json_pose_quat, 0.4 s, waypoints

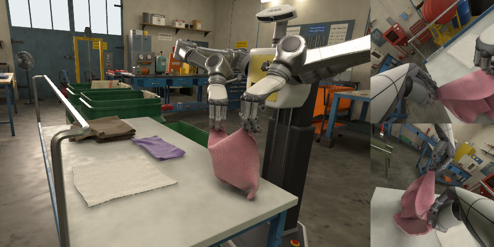R 522 262 1005, 0 1 -100, 48 88 1, 1, tips 18 48 131, 22 65 136, 7 64 135, -11 57 131. L 525 442 1053, -4 0 -100, -99 -11 4, 0, tips 19 -51 132, 28 -62 136, 5 -57 134, -11 -54 132. Base. Camera 977 976 1236, -40 -88 -26, -92 40 4
{"right": {"position": [0.522, 0.262, 1.005], "rotation": [0.000, -0.246, -0.969, -0.006], "gripper": 0.001, "thumb": [0.018, 0.048, 0.131], "index": [0.022, 0.065, 0.136], "middle": [0.007, 0.064, 0.135], "ring": [-0.011, 0.057, 0.131]}, "left": {"position": [0.525, 0.442, 1.053], "rotation": [0.015, 0.744, -0.668, -0.016], "gripper": 0.000, "thumb": [0.019, -0.051, 0.132], "index": [0.028, -0.062, 0.136], "middle": [0.005, -0.057, 0.134], "ring": [-0.011, -0.054, 0.132]}, "base": [0.000, 0.000, 0.000]}

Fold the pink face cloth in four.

{"right": {"position": [0.544, 0.248, 1.044], "rotation": [0.001, -0.260, -0.966, -0.003], "gripper": 0.000, "thumb": [0.021, 0.075, 0.117], "index": [0.021, 0.042, 0.126], "middle": [0.006, 0.052, 0.130], "ring": [-0.011, 0.058, 0.131]}, "left": {"position": [0.535, 0.439, 1.074], "rotation": [0.011, 0.744, -0.668, -0.013], "thumb": [0.022, -0.080, 0.115], "index": [0.021, -0.038, 0.125], "middle": [0.005, -0.049, 0.130]}}
